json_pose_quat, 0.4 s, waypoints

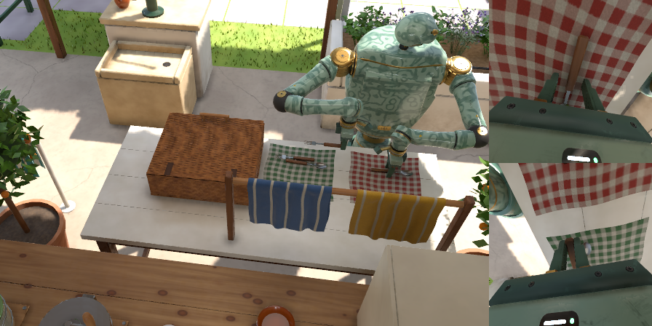R 356 -198 115, 0 1 -100, 100 0 0, 15. L 382 13 15, -1 -4 -100, -100 0 1, 45. Base. Camera 1772 -420 1474, -68 -10 -73, -14 99 0
{"right": {"position": [0.356, -0.198, 0.115], "rotation": [0.001, -0.708, -0.706, -0.003], "gripper": 0.015}, "left": {"position": [0.382, 0.013, 0.015], "rotation": [0.017, 0.708, -0.706, 0.010], "gripper": 0.045}, "base": [0.000, 0.000, 0.000]}

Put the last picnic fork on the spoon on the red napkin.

{"right": {"position": [0.356, -0.160, 0.107], "gripper": 0.009}, "left": {"position": [0.381, 0.030, 0.064], "rotation": [0.004, 0.708, -0.706, 0.000]}}
